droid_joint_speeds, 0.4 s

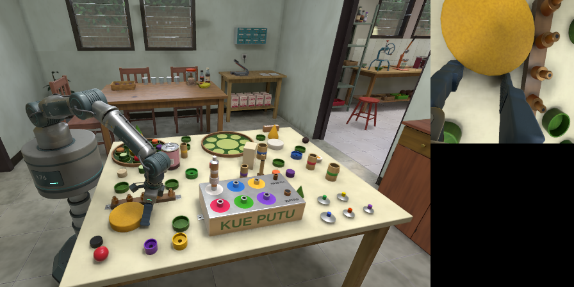R joints -62 69 54 -2 74 -34, 353 580 21, -11 -27 -96, -99 -9 13, 70. Torso joints 269. Base. Camera 1065 879 694, -89 -3 -45, -4 100 1

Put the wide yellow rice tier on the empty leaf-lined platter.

[0.17, -0.31, 0.68, -0.06, -0.38, -0.12, 0.22, 0.000, 0.000, 0.000, 0.000]
